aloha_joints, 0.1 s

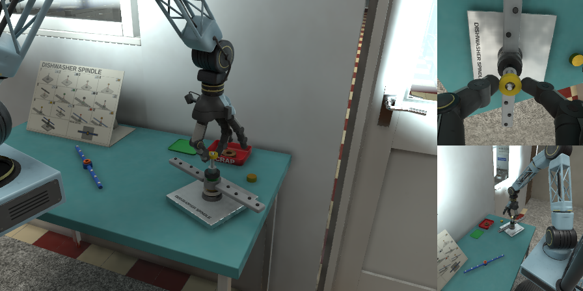R joints 50 29 32 119 -23 39 6, 568 -230 171, 0 0 -100, 99 -17 0, 27, tips 0 -27 176, 30 102 172, 0 24 178, -30 102 172. Torso joints 520. Camera -197 -794 669, 73 52 -45, 58 -81 1
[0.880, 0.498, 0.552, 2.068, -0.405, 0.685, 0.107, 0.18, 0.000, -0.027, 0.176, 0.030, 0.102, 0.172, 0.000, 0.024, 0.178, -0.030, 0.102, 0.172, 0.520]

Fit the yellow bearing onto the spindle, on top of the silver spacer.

[0.862, 0.520, 0.531, 2.077, -0.424, 0.654, 0.123, 0.08, 0.000, -0.022, 0.175, 0.030, 0.103, 0.172, 0.000, 0.017, 0.176, -0.030, 0.103, 0.172, 0.520]
